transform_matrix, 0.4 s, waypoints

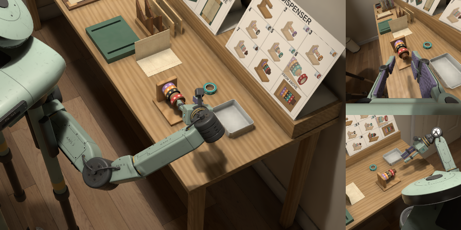R 483 -408 168, 52 67 -52, 71 -68 -17, 40. Base. Camera -532 -1113 1571, 52 39 -76, 59 -80 -1
matrix: 0.471 0.710 0.523 0.483 0.280 -0.683 0.675 -0.408 0.837 -0.171 -0.520 0.168; gripper: 0.040
base: 0.000 0.000 0.000

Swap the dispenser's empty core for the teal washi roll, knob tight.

matrix: 0.496 0.751 0.435 0.505 -0.094 -0.452 0.887 -0.394 0.863 -0.481 -0.153 0.102
